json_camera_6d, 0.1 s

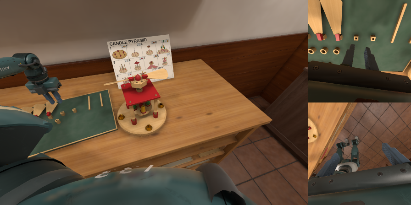R 402 -84 111, 0 70 72, 92 28 -27, 110. L -494 -7 627, 1 74 68, 99 -12 12, 26. Base. Head 23 46. Camera 556, 0 -70 -72
{"right": {"position": [0.402, -0.084, 0.111], "rotation": [0.388, -0.662, 0.641, 0.922, 0.279, -0.270], "gripper": 0.110}, "left": {"position": [-0.494, -0.007, 0.627], "rotation": [-0.169, -0.665, 0.727, 0.985, -0.125, 0.116], "gripper": 0.026}, "base": [0.000, 0.000, 0.000], "head": [0.398, 0.801]}

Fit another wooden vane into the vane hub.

{"right": {"position": [0.402, -0.084, 0.111], "rotation": [0.388, -0.662, 0.642, 0.922, 0.279, -0.270], "gripper": 0.110}, "left": {"position": [-0.539, 0.019, 0.632], "rotation": [-0.309, -0.637, 0.706, 0.951, -0.217, 0.220], "gripper": 0.026}, "base": [0.000, 0.000, 0.000], "head": [0.396, 0.799]}
